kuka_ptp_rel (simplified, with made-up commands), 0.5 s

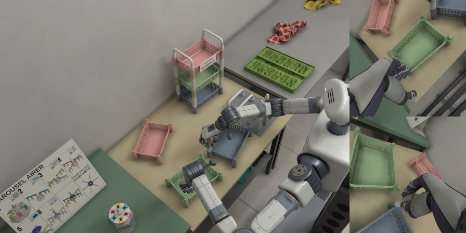R joints 56 1 -57 88 34 -82 25, 554 132 113, 1 0 -100, 76 65 1, 13, tips 16 31 124, 24 56 125, 5 62 124, -10 43 56, -22 42 51. L joints 54 76 -48 107 83 -87 4, 454 404 146, -37 16 -91, -84 35 41, 42, tips 15 -19 124, 21 -75 125, 4 -75 125, -12 -76 122, -27 -78 109. Torso joints 587. Base. Camera 38 945 1508, 43 -48 -77, -81 -58 -9

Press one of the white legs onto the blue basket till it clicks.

R: PTP_REL {A1 4.38, A2 -0.37, A3 3.24, A4 1.89, A5 4.66, A6 -5.20, A7 -2.01}
R: GRIP(47.1)
R: SET_thumb({thumb_x -0.7, thumb_y -15.4, thumb_z 0.3})
R: SET_index({index_x 0.1, index_y 22.5, index_z 0.5})
R: SET_middle({middle_x 0.8, middle_y 16.8, middle_z 0.6})
R: SET_ring({ring_x 0.1, ring_y -2.4, ring_z 6.8})
R: SET_little({little_x -0.4, little_y -1.3, little_z 3.1})
L: PTP_REL {A1 -0.09, A2 0.16, A3 0.00, A4 0.22, A5 0.02, A6 0.14, A7 0.09}
L: GRIP(41.8)
